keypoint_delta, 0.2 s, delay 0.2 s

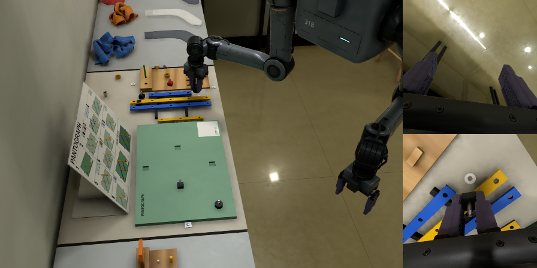R -28 1157 1567, 0 100 0, 88 0 -48, 21. L 473 1092 888, 0 100 0, 65 0 -76, 94. Base. Camera 1220, 0 67 74, 100 0 0

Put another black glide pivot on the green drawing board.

R460500409517499487483499512 L500500500 B500500500
